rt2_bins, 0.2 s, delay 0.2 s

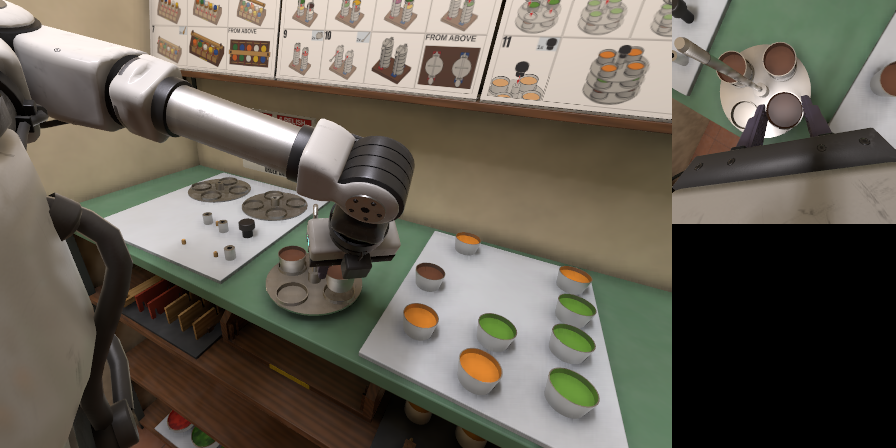R 638 61 68, 41 33 -85, 63 -77 1, 47. Camera 274 -113 364, 78 40 -48, 48 -88 5

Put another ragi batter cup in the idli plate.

0 129 128 125 128 128 128 168
